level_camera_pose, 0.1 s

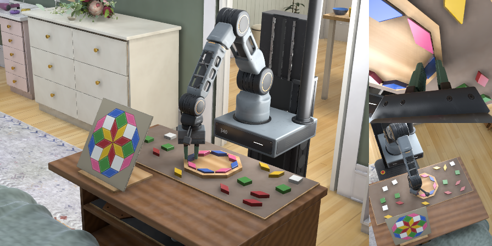R 33 820 1797, 0 100 0, -100 0 -3, 24. Camera 861, 0 36 93, 100 -1 0
R508705699500600500400500497024

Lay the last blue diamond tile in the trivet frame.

R508706699500600500400500497039
